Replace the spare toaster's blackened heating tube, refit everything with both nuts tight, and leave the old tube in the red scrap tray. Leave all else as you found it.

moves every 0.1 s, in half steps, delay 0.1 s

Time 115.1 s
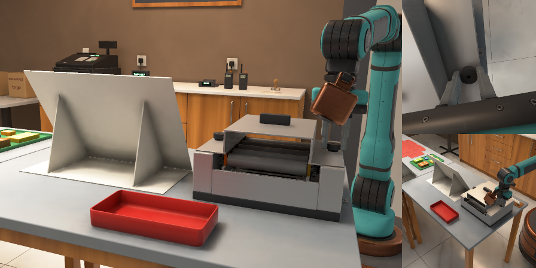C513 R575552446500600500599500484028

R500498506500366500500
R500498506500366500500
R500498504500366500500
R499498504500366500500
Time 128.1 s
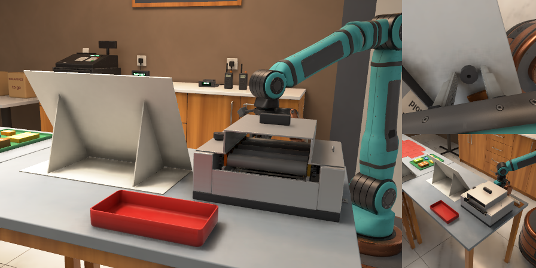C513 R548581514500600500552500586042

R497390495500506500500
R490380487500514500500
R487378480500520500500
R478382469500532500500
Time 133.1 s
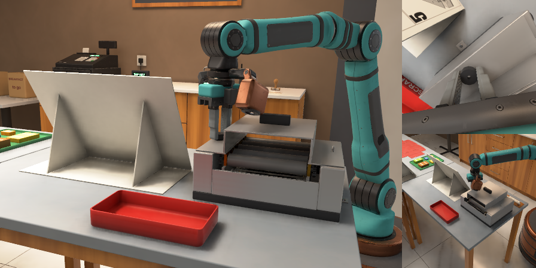C513 R512553468500600500565500576027

R501498502500378500500
R501498502500378500500
R500498502500386500500
R500498502500420500500
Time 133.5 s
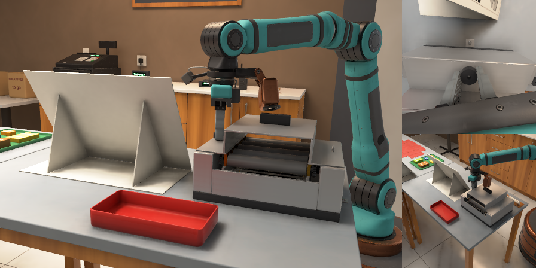C513 R512553468500600500495500600027

R500498500500460500512
hold
R502498501
hold
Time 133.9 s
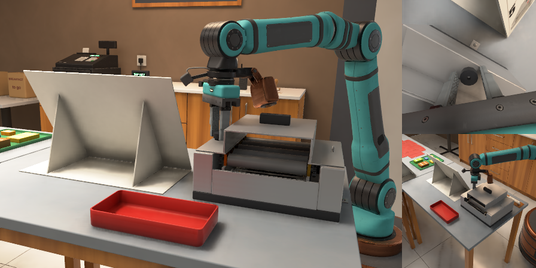C513 R512553468500600500460500592039

R504496502500508500500
R502496501500544500500
R502496501500586500500
R502498501500616500500
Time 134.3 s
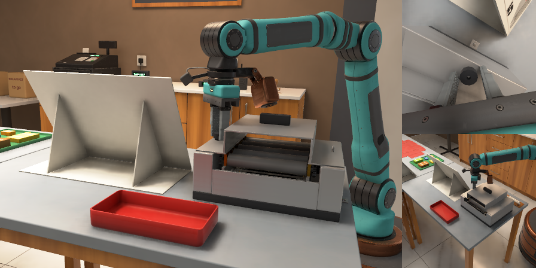C513 R512553468500600500462500593039

R502498500500626500500
R502498500500626500500
R502496502500626500500
R503496501500626500500
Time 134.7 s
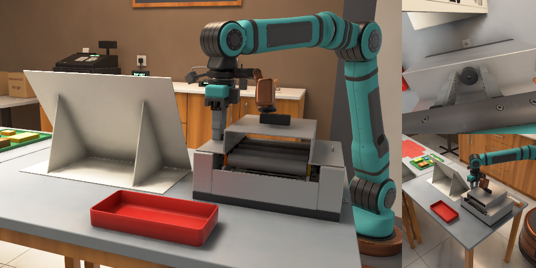C513 R512553468500600500539500592039

R501496502500626500500
R501498501499626501500
R502498501499626502500
R502498501499626502500
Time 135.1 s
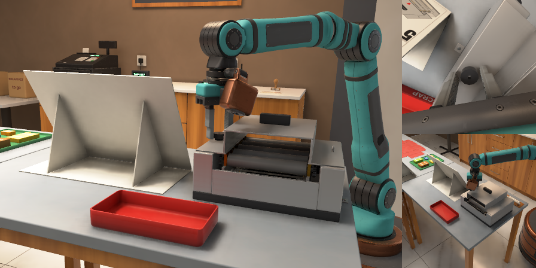C513 R512553468501600500593499537039

R502496500500620500500
R502498500500582500500
R502498502500540500500
R503498501
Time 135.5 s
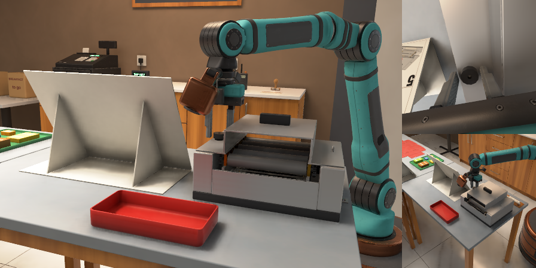C513 R512553468501600500594499467039

R503496501501500502461
hold
hold
hold
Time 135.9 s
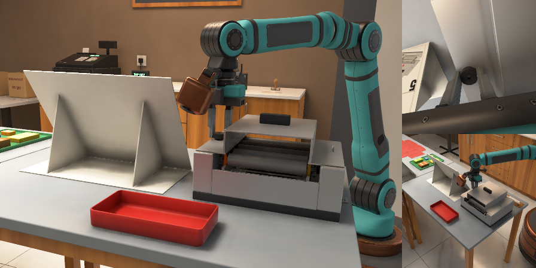C513 R512553468500600500593500463027

R500496500500492500500
R500496500500456500500
R500496500500414500500
R500496500500384500500
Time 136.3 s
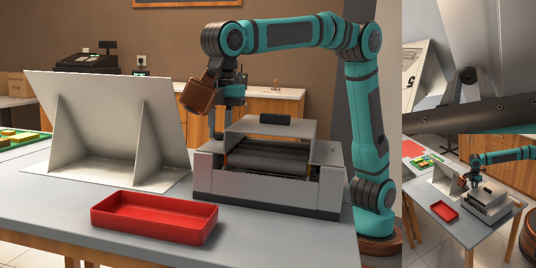C513 R512553468500600500595500470027

R500496500500374500500
R500496500500374500500
R500496500500372500500
R502496501500372500500
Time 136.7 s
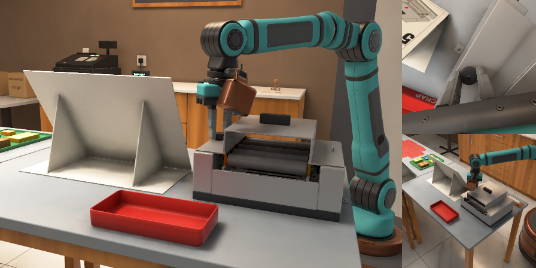C513 R512553468500600500587500550027

R502496501500372500500
R501496501500374500500
R501496502500374500500
R501496502500374500500
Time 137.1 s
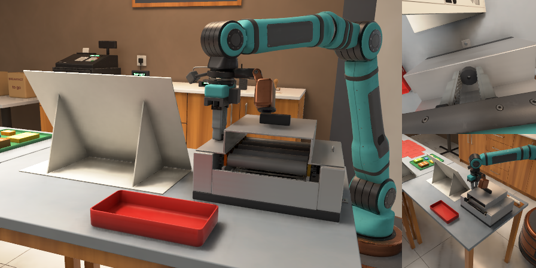C513 R512553468500600500525500597027

R500496502500380500500
R502496500500418500500
R502496500500460500512
hold
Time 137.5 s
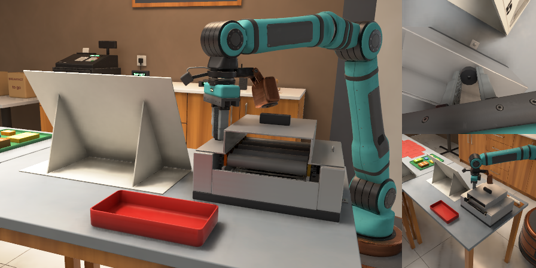C513 R512553468500600500462500592029

R502498501
hold
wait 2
R502496501500544500500
R502496501500586500500
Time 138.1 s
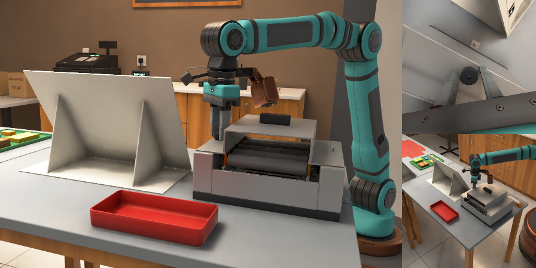C513 R512553468500600500461500592039

R502498501500620500500
R502498500500626500500
R502498502500628500500
R502496502500626500500
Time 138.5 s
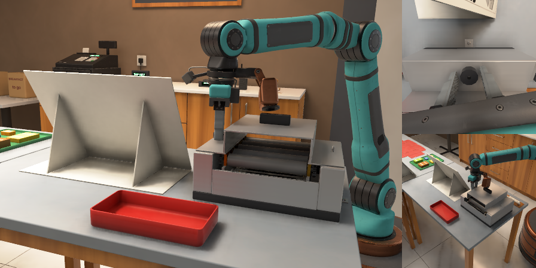C513 R512553468500600500521500598039

R501498502500626500500
R501498502498626501500
R501498501499626501500
R502496501499626502500
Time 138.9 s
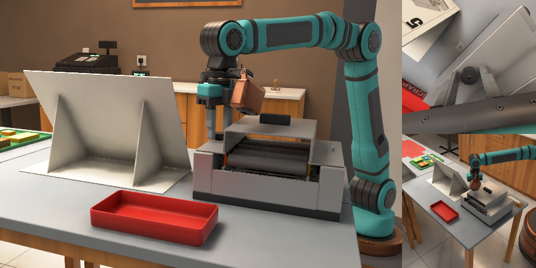C513 R512553468500600501584499554039

R502496501500626500500
R502498500500618500500
R502498500500582500500
R502498500500540502500
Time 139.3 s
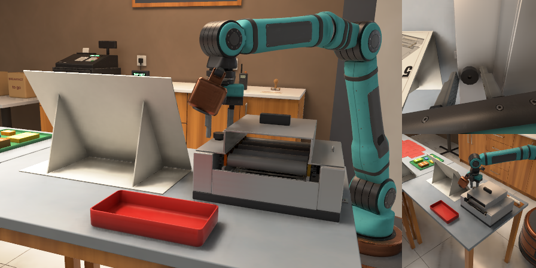C513 R512553468501600500598499480039

hold
R503498501501500502461
hold
hold
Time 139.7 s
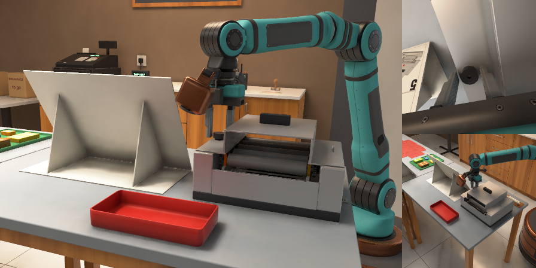C513 R512553468500600500593500463035

hold
R501496502500492500500
R501496502500456500500
R501496502500414500500
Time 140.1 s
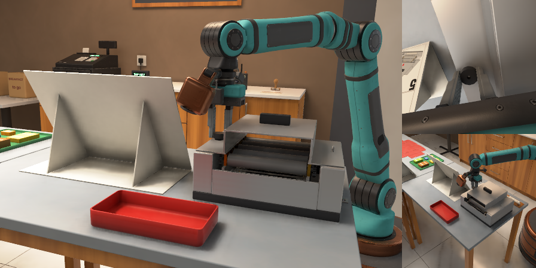C513 R512553468500600500594500465027

R501496502500384500500
R500496502500374500500
R500496502500372500500
R500496500500372500500
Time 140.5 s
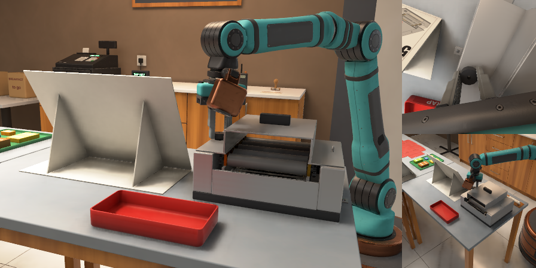C513 R512553468500600500595500532027

R502496501500372500500
R502496501500374500500
R501496501500372500500
R501496502500374500500
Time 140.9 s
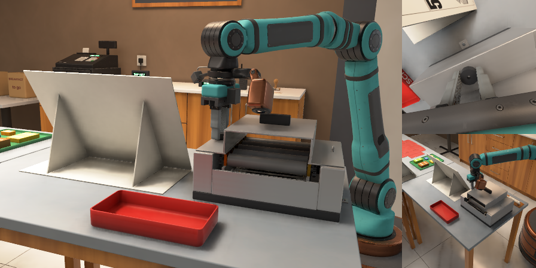C513 R512553468500600500544500590027

R501496502500374500500
R500496502500382500500
R500496502500418500500
R500496502500458500512
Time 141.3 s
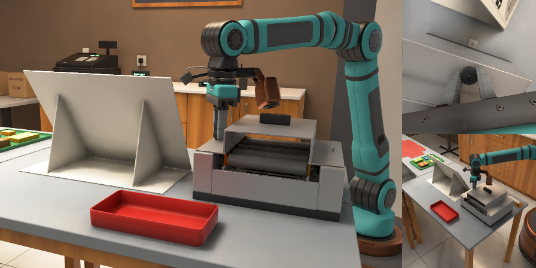C513 R512553468500600500470500595027

hold
hold
hold
R503498499500508500500
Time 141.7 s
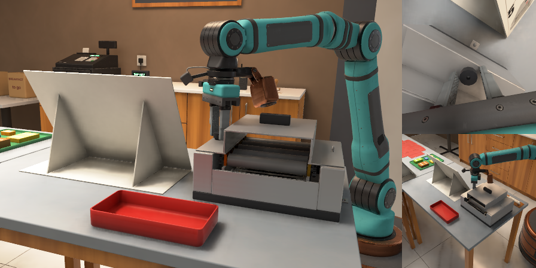C513 R512553468500600500460500592039

R503498499500544500500
R502498501500586500500
R502498501500618500500
R502496502500626500500
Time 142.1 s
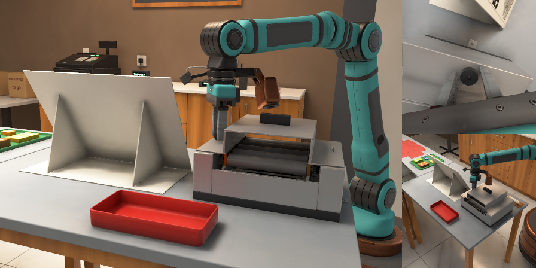C513 R512553468500600500491500600039

R502496500500626500500
R502496502500626500500
R503498501500626500500
R503498501498626501500
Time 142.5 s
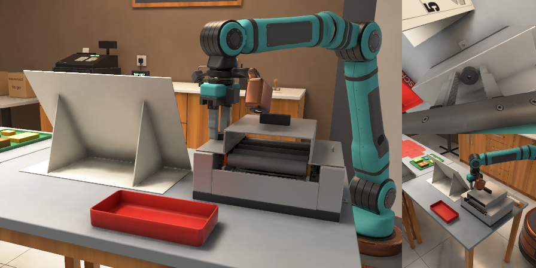C513 R512553468500600501564499576039

R503498500499626501500
R502498501499626502500
R502498501500626500500
R502498500500618500500
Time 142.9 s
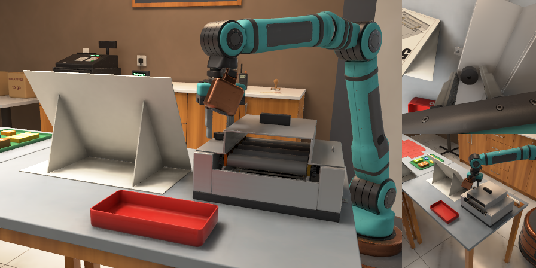C513 R512553468500600500600500508039

R502496500500582500500
R502496502500540502500
hold
R503498501500500500461
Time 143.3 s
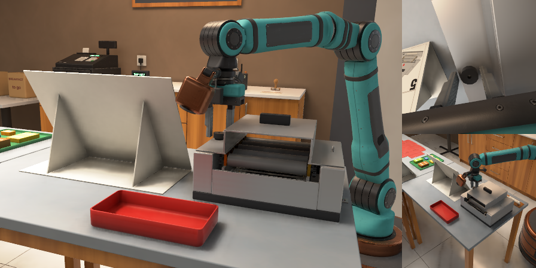C513 R512553468500600500593500463039

hold
hold
hold
R500498500500492500500
R500498500500456500500
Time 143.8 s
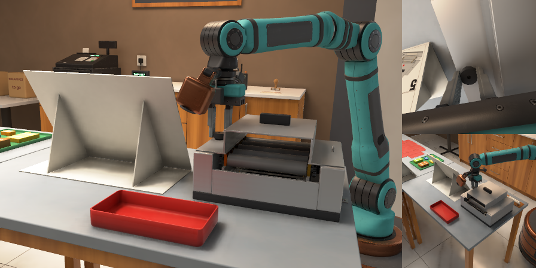C513 R512553468500600500593500463027

R500498500500414500500
R500498500500384500500
R500498500500374500500
R500498500500372500500
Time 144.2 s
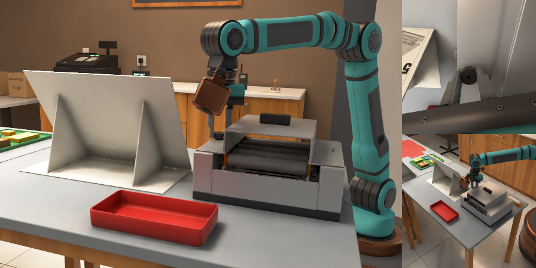C513 R512553468500600500600500503027

R500498500500372500500
R502498501500372500500
R502498501500374500500
R501498501500372500500
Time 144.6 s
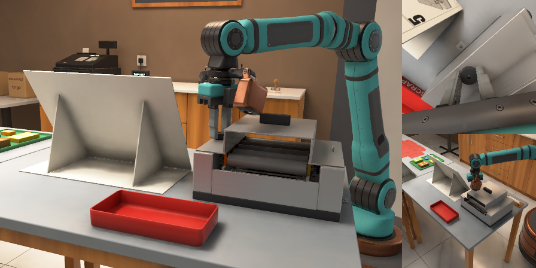C513 R512553468500600500568500573027

R501498502500374500500
R501498502500374500500
R500498502500382500500
R500498500500418500500
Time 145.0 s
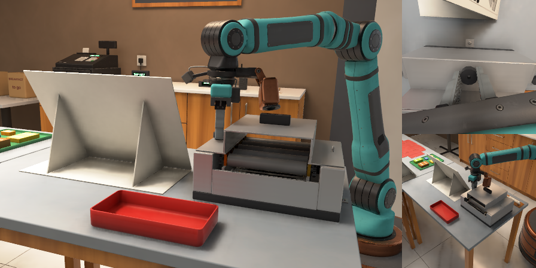C513 R512553468500600500496500600027

R502498500500460500512
R502498501500490500500
hold
hold
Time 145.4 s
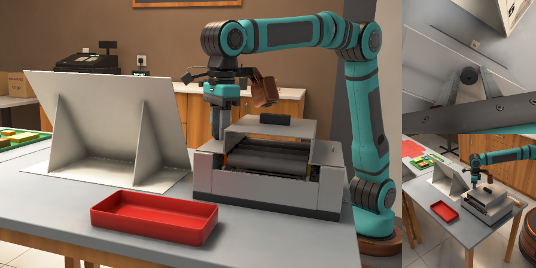C513 R512553468500600500460500592039

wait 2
R502496501500544500500
R502496501500588500500
R502498501500620500500
R502498500500626500500
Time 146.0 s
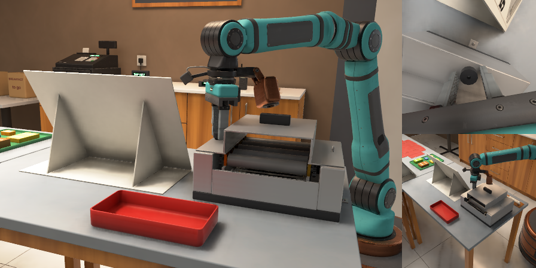C513 R512552468500600500482500598039

R502498502500626500500
R500496502500626500500
R501498502498626501500
R500498500498626501500
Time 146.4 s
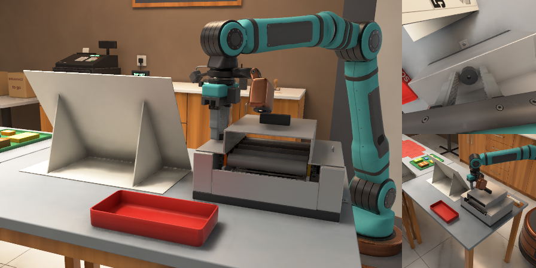C513 R512553468500600501557499582039

R503498500499626501500
R503496499500626500500
R504498501500626500500
R502498500500618500500
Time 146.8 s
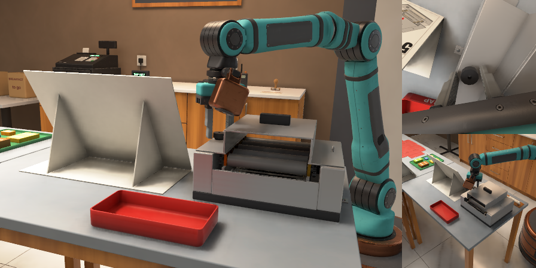C513 R512553468500600500598500518039

R502498502500582502500
R502496500500540502500
hold
R503498501500500500461
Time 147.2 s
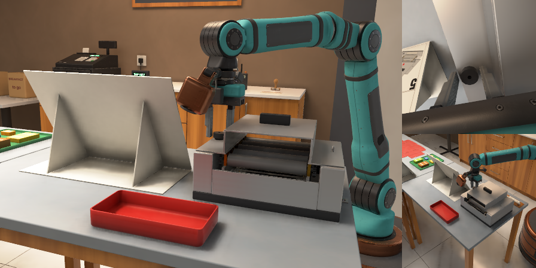C513 R512553468500600500593500463039

R501498502
R501498502
hold
R501498502500492500500
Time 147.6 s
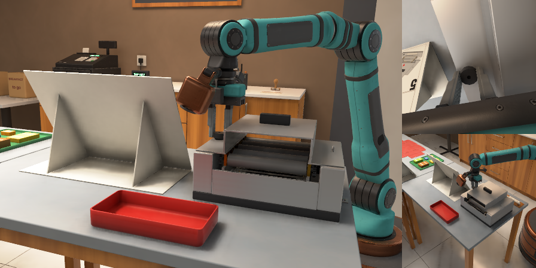C513 R512553468500600500593500463027

R501498502500456500500
R501498502500414500500
R501498502500384500500
R500498502500374500500
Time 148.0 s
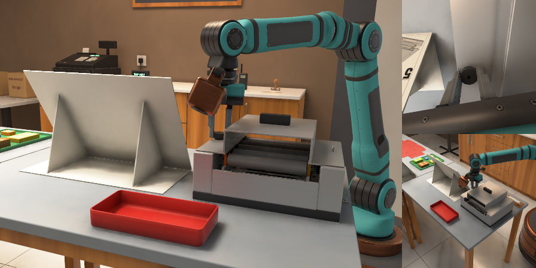C513 R512553468500600500600500494027

R500498502500374500500
R500498502500372500500
R502498501500372500500
R502498501500372500500
